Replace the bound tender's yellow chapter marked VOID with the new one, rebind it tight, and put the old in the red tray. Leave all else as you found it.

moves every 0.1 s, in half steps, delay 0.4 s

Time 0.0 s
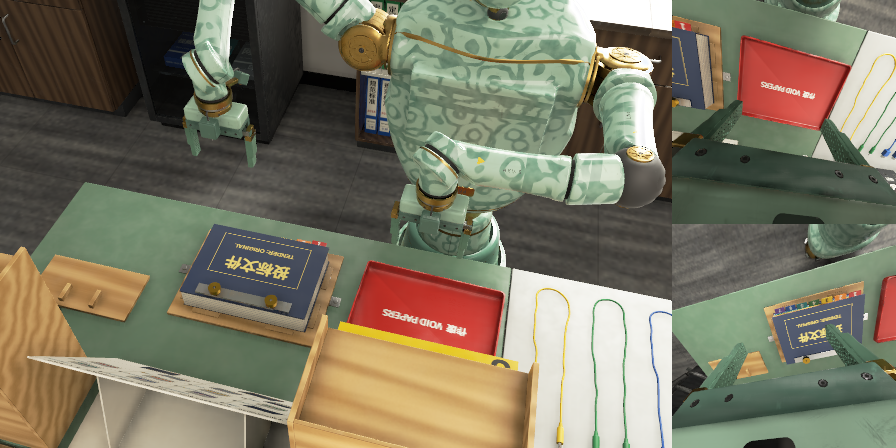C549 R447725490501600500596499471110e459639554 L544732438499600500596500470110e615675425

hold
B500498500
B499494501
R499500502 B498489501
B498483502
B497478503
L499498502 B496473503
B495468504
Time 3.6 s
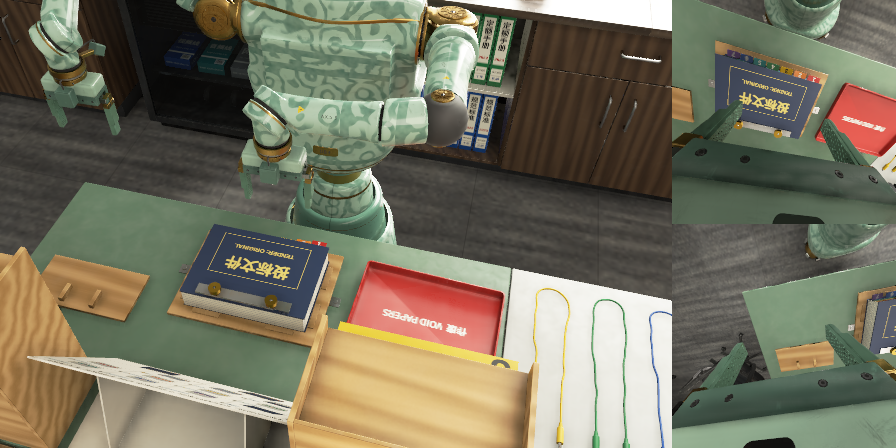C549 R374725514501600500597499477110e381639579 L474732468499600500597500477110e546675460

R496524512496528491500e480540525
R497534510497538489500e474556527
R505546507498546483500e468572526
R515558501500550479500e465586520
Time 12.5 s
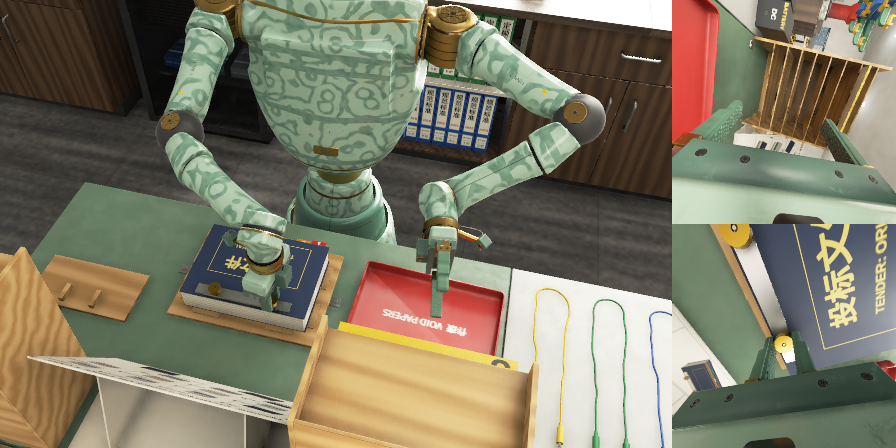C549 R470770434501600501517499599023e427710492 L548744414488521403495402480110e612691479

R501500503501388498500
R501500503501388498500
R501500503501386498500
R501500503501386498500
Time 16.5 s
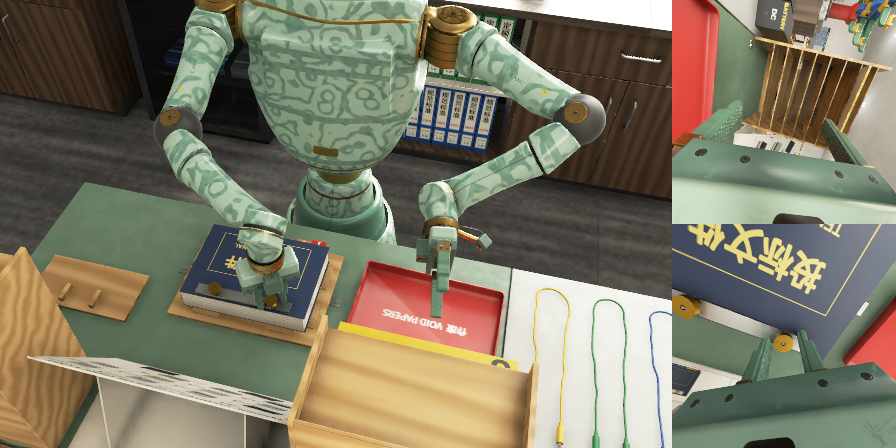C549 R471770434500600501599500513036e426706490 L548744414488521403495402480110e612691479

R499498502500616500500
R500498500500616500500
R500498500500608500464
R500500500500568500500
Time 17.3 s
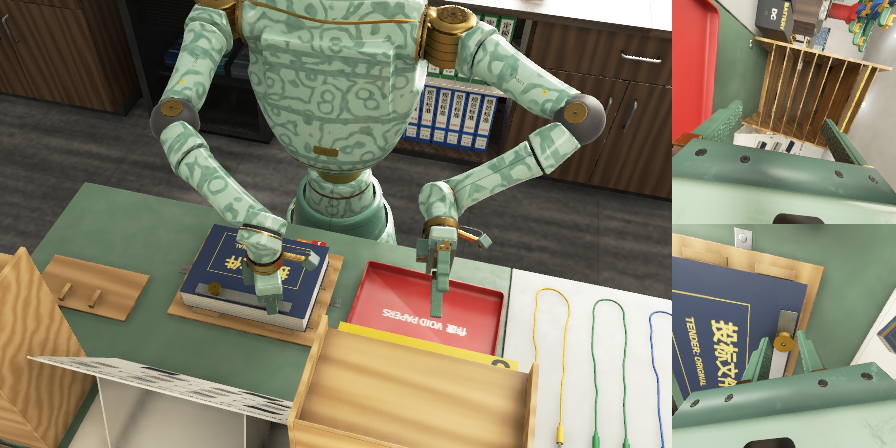C549 R471770434501600501499501400025e426700489 L548744414488521403495402480110e612691479

R499498502500406500500e499506502
R499498502500386500500
R500498500500384500500
R500498500501384498500
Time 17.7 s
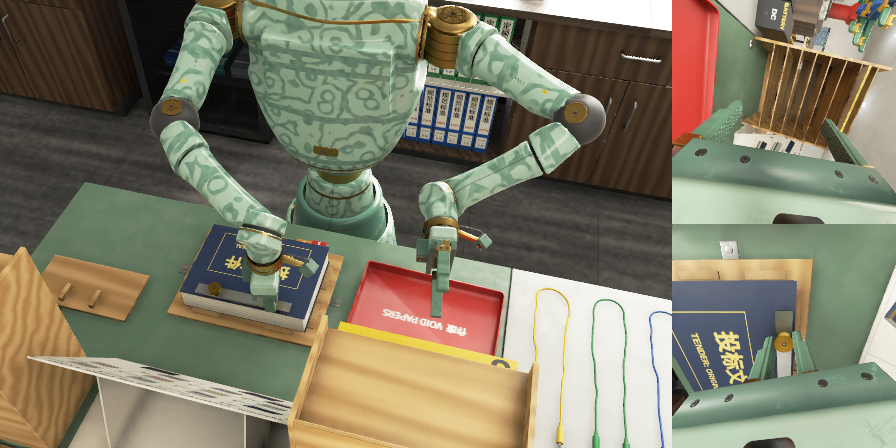C549 R471770434501600501502501400024e426700489 L548744414488521403495402480110e612691479

R500498500501384498500
R500498500500382500500
R500498500498384499500
R500500500498384499500
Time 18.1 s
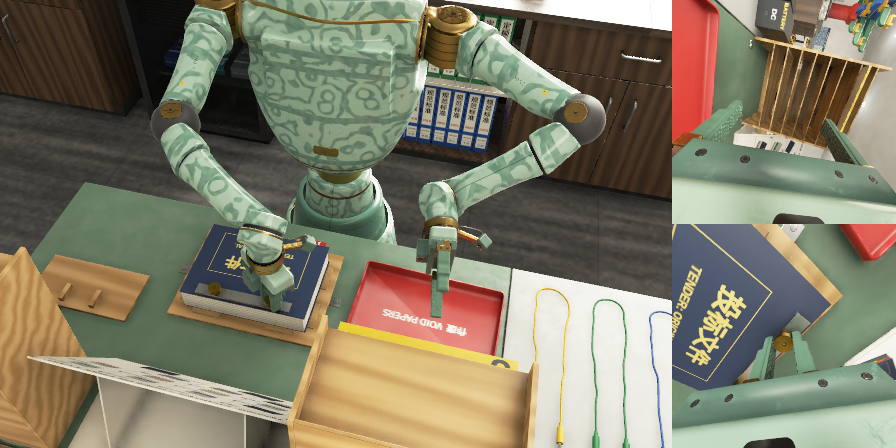C549 R470770434500600501577501436024e426703490 L548744414488521403495402480110e612691479

R502500501500384500500
R502500501501384498500
R502500501501382498500
R502498501500382500500
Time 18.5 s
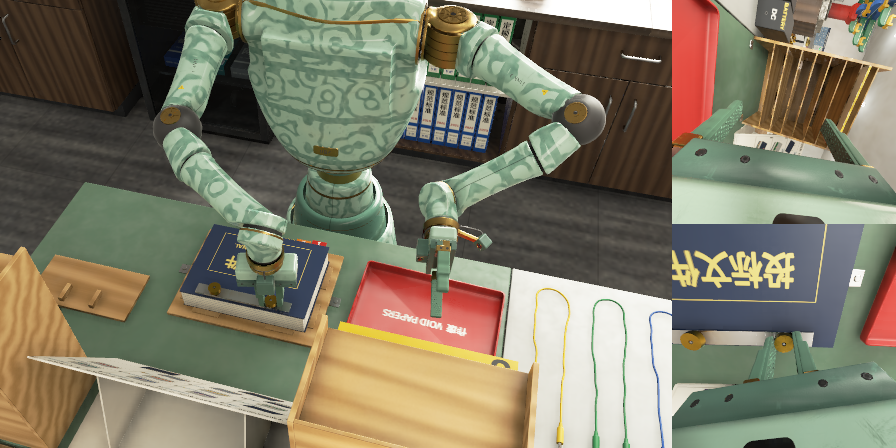C549 R470770434500600501598499520024e426706491 L548744414488521403495402480110e612691479

R502498501500384500500e499504502
R502498501501384498500
R501498503501384498500
R501498503501382498500
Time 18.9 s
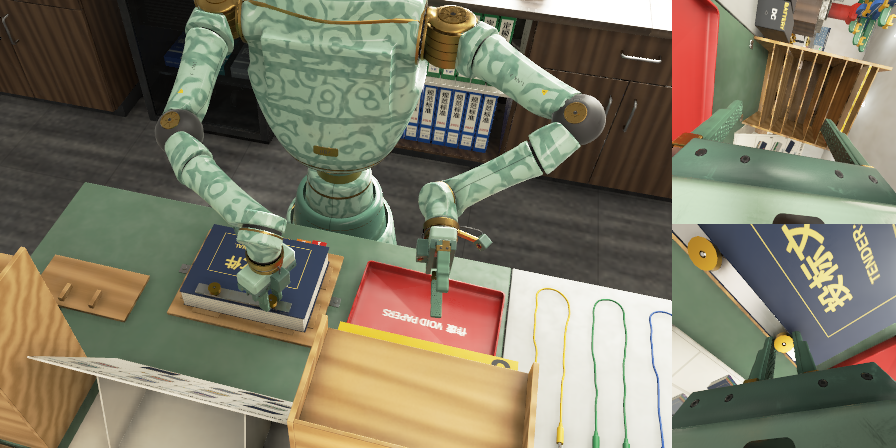C549 R470770434500600501546499589024e427709491 L548744414488521403495402480110e612691479

R501498503501382498500
R501500503501384498500
R503500504500384500500
R503500504500382500500
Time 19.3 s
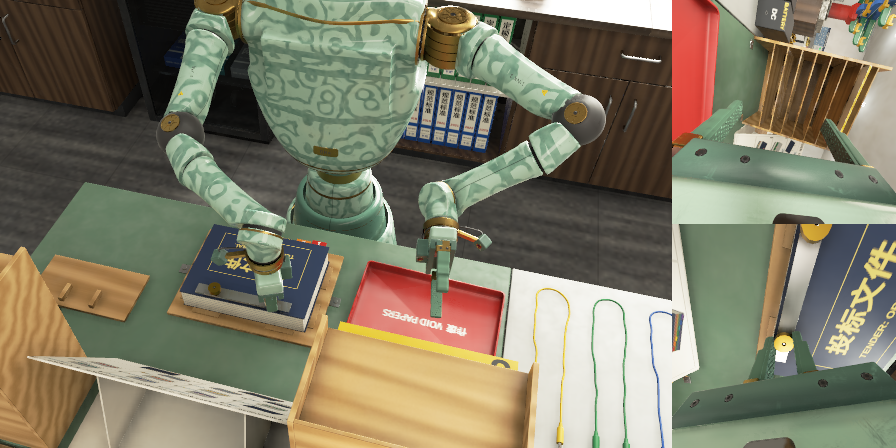C549 R470770434501600501459500591024e427711492 L548744414488521403495402480110e613691479

R503500504501382498500
R503500504501384498500
R501500503501384498500
R501500503501382498500
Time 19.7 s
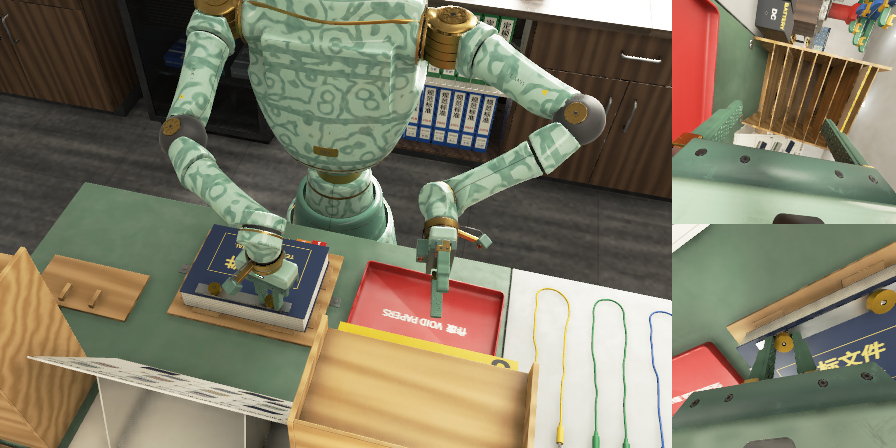C549 R470769434500600501403500526024e428713492 L548744414488521403495402480110e613691479

R501500503501392498500
R503500504501434498500
R503500504501476498500
hold
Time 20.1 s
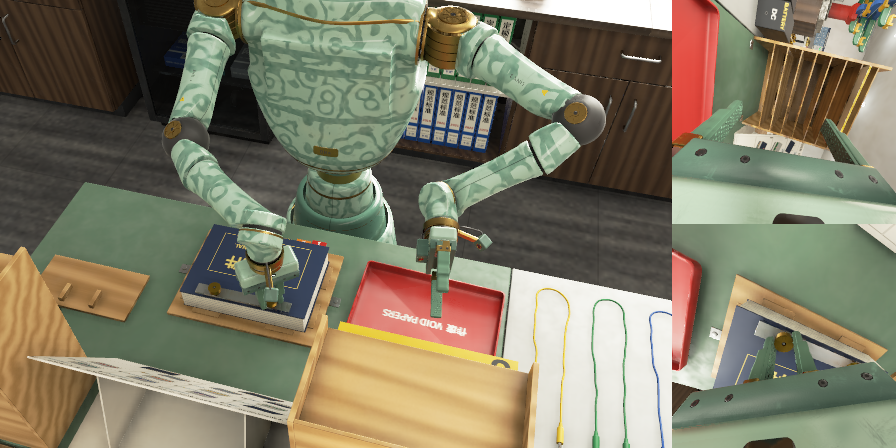C549 R470769434501600501420501441024e428715493 L548744414488521403495402480110e613691479

hold
R501500503500502500512
hold
hold
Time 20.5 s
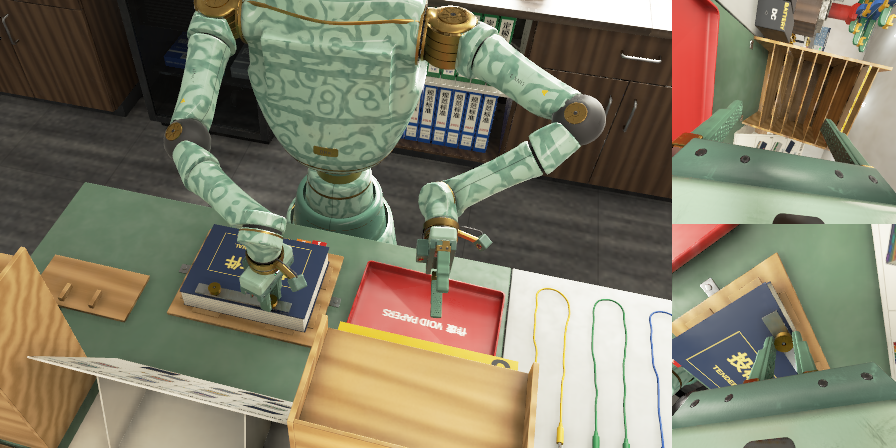C549 R470769434501600501451501413024e429716493 L548744414488521403495402480110e613691479

hold
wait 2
R500498500501508498500
R500498500500550500500e497488496
R500498500500594500500
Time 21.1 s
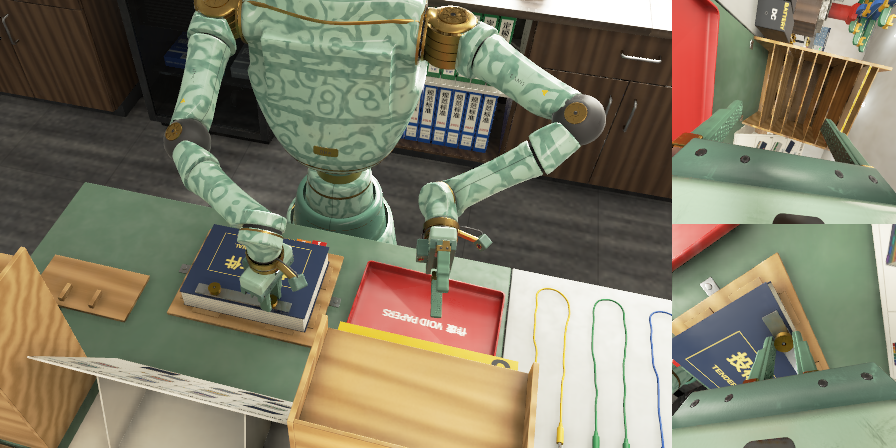C549 R471770434501600501450501413036e429716493 L548744414488521403495402480110e613691479

R499498502500614500500
R499500502502616501500
R500500500501616503500
R502498501499618502500
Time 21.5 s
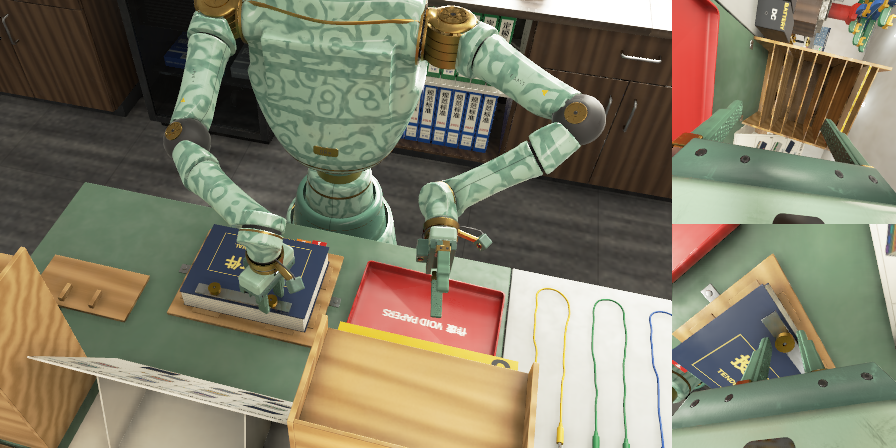C549 R471769434501600501429501429036e428714493 L548744414488521403495402480110e612691479

R501498503500616500500
R499500502500616500500
R498500499499616502500
R500498500499616502500
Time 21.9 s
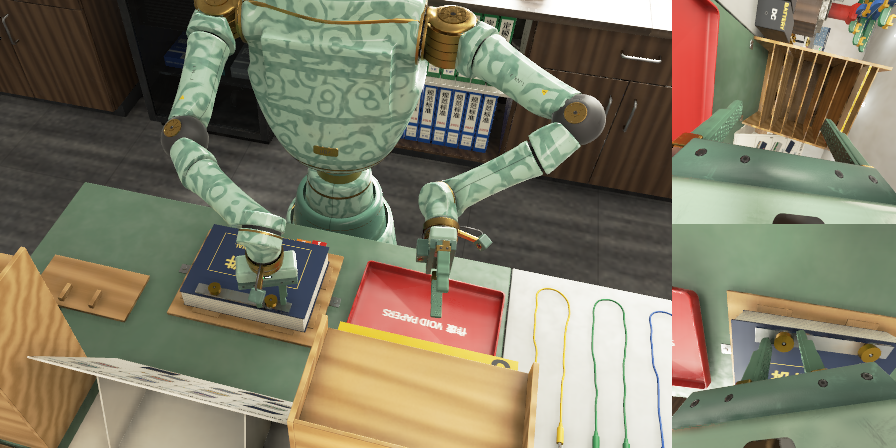C549 R471770434501600501401501511036e428713492 L548744414488521403495402480110e612691479

R499498502500616500500e494484494
R499498502500618500500
R500498500500616500500
R500498500500616500500
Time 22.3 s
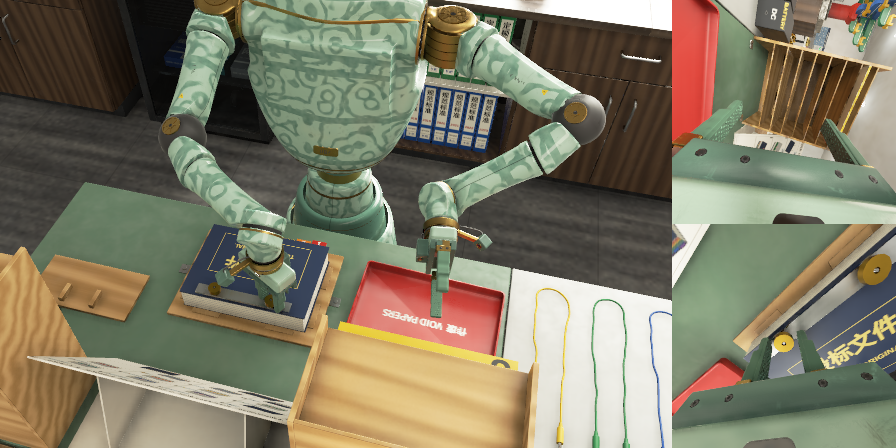C549 R471770434501600500446500584036e427711492 L548744414488521403495402480110e612691479

R499500502500616500500
R499498502500616500500
R500498500500616500500
R500498500500616500500
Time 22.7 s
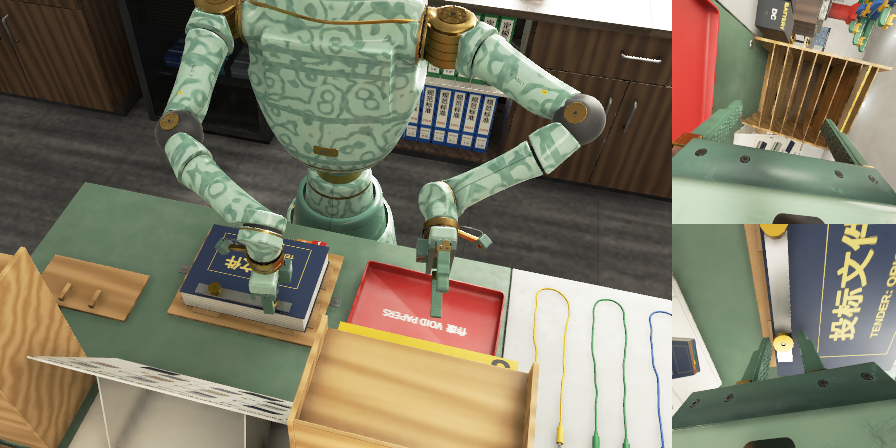C549 R471769434501600500532500595036e426708491 L548744414488521403495402480110e612691479

R501500503500616500500
R501498503500618500500e498478495
R500498500500618500500
R500498500500616500500
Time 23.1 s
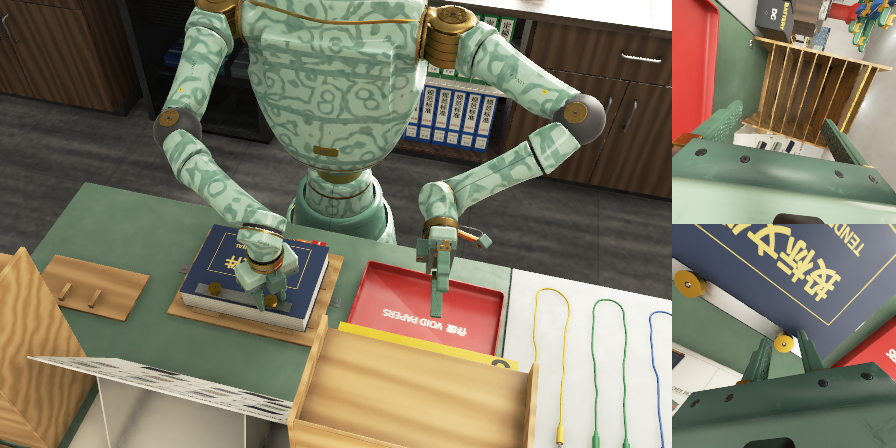C549 R470770434500600500594500535036e426706491 L548744414488521403495402480110e612691479

R500498500500616500500
R500498500500616500500
R500498500500616500500
R499500502500608500464
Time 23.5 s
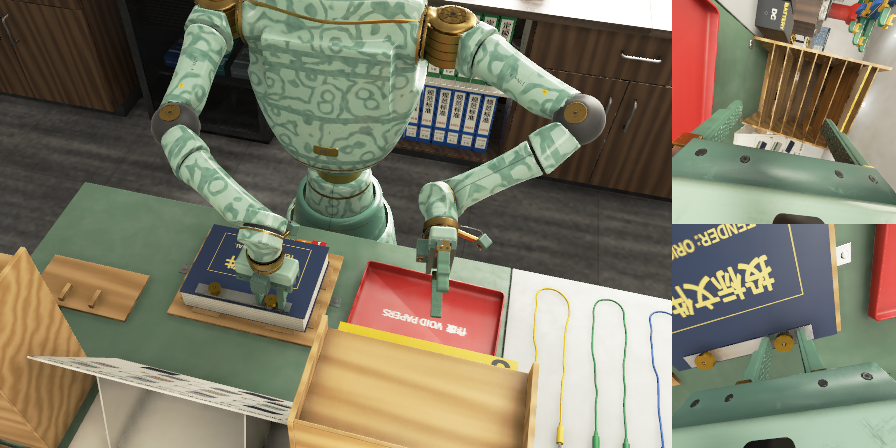C549 R471770434500600501586500448036e426702490 L548744414488521403495402480110e612691479

R499500502500566500500
R499498502500522500500
hold
R500498500500492500500
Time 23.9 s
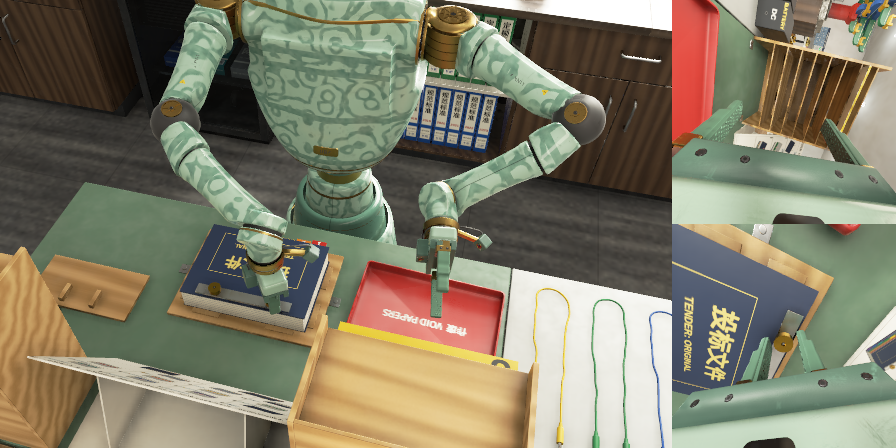C549 R471770434500600501514501401036e426700489 L548744414488521403495402480110e612691479

R499498502500450500500
R499498502500406500500
R499498502500388500500
R500498500501384498500
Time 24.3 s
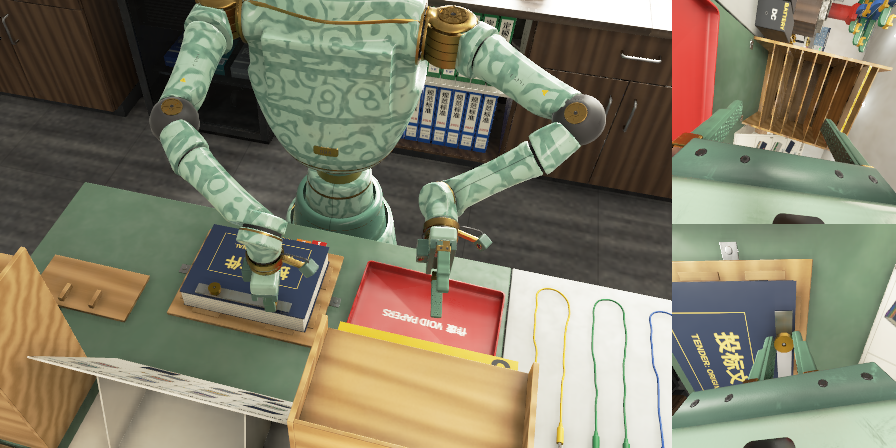C549 R471770434501600501496501400025e426699489 L548744414488521403495402480110e612691479

R500498500501382498500
R500498500498382499500
R500498500498384499500
R500498500501384498500
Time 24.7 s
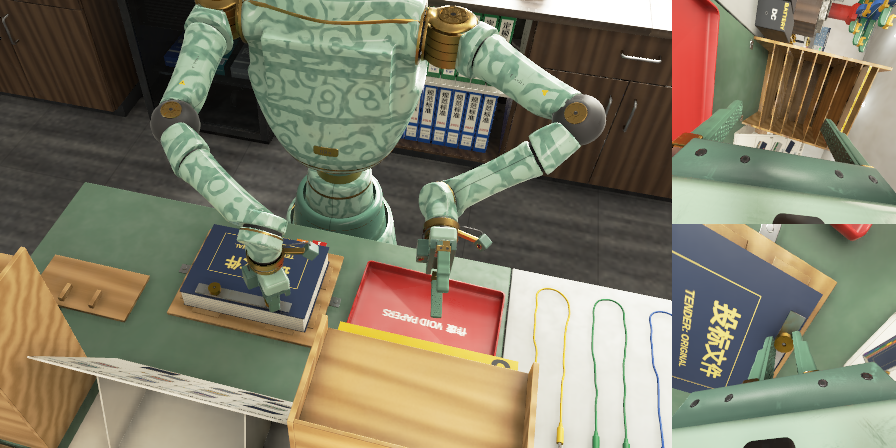C549 R471770434500600501561501421025e426703490 L548744414488521403495402480110e612691479

R500498500501384498500e499506502
R500498500499384497500
R502498501499384497500
R502498501500384500500
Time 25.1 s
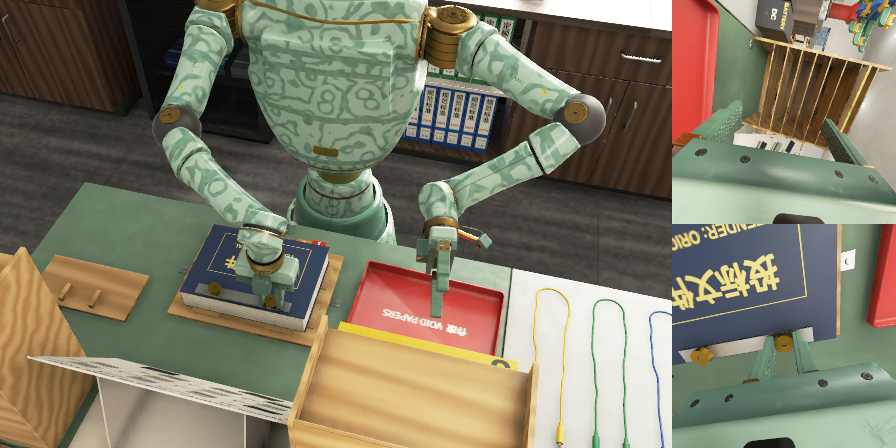C549 R470770434500600501600500498025e426706490 L548744414488521403495402480110e612691479

R502498501500384500500
R502498501501384498500
R502498501501382498500
R502498501501382498500
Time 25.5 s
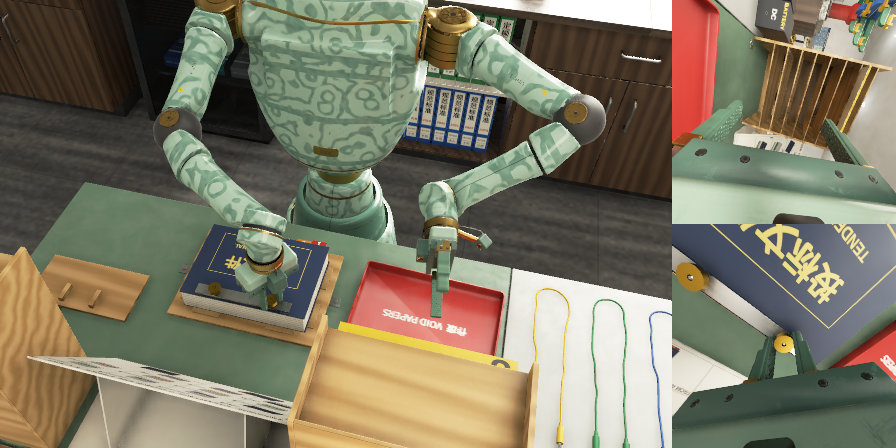C549 R470769434500600501564499577025e426708491 L548744414488521403495402480110e613691479

R501498503501384498500
R501498503501384498500
R503498504500382500500
R503498504500384500500
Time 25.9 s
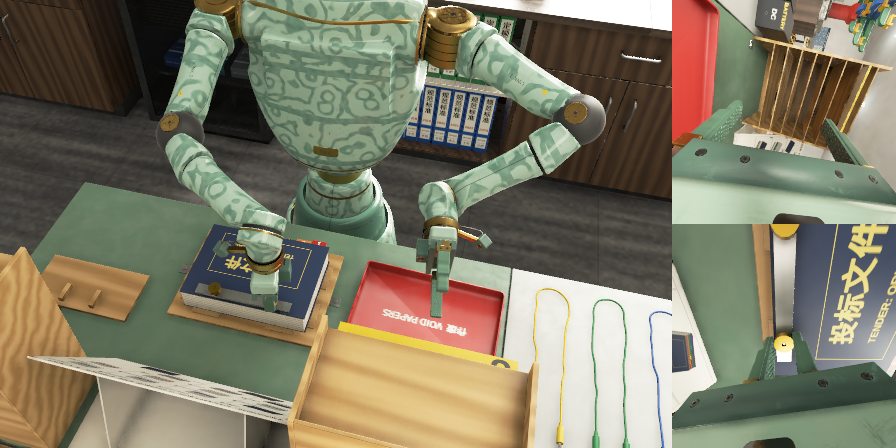C549 R470769434501600500480500598025e427711492 L548744414488521403495402480110e613691479

R503498504501384498500
R503498504501382498500e502502501
R503498504501382498500
R501498503501384498500
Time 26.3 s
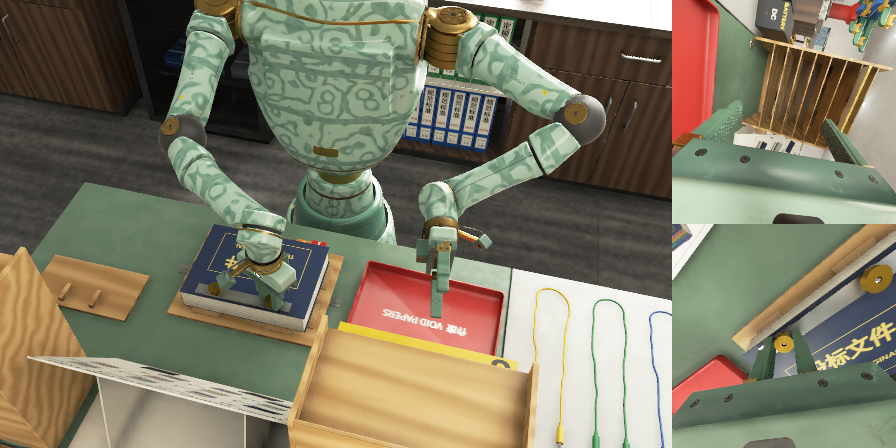C549 R470769434501600500411500546025e427713492 L548744414488521403495402480110e613691479

R501498503501384498500
R501498503501392498500
R501498503503432499500
hold
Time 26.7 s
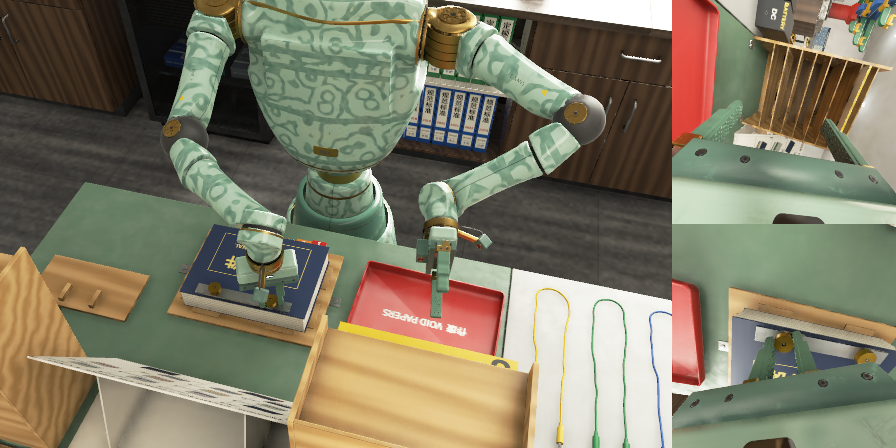C549 R470769434501600501409501460025e428714493 L548744414488521403495402480110e613691479

hold
R501498503501500498500
hold
hold
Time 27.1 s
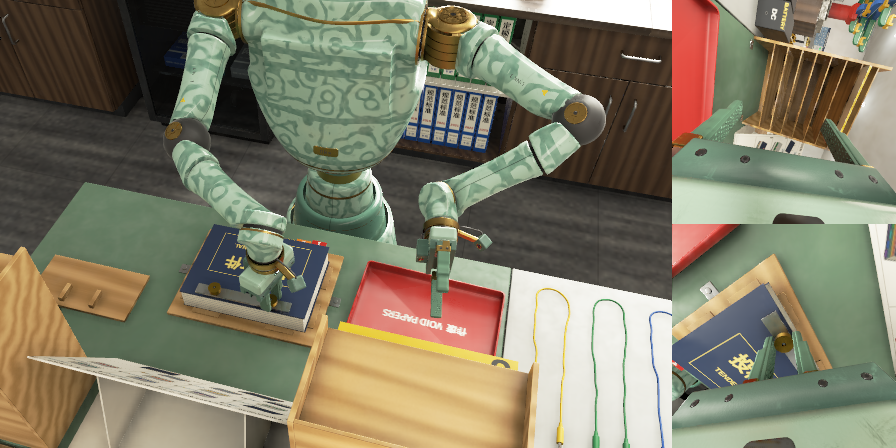C549 R471769434500600501450501413025e429715493 L548744414488521403495402480110e613691479

R501498503500500500511
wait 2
R499500502
R499500502501508498500
R499498502500550500500
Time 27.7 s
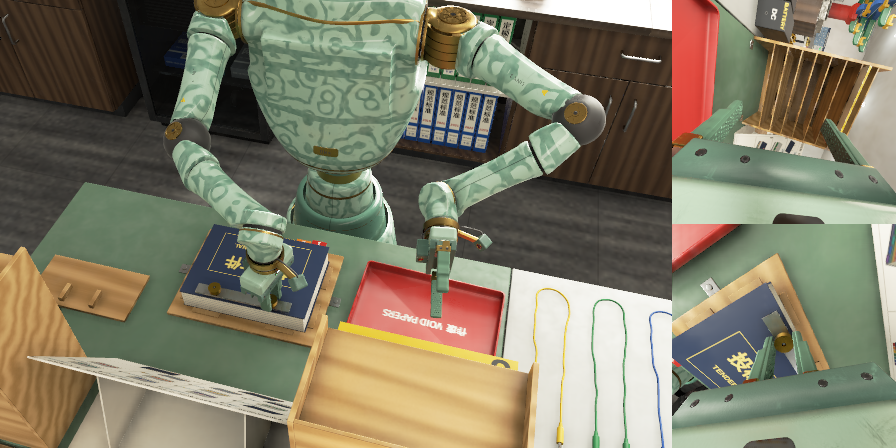C549 R471769434500600501450501413036e429715493 L548744414488521403495402480110e613691479

R500498500500594500500
R500500500500612500500
R499500502502616501500
R500498500500618500500
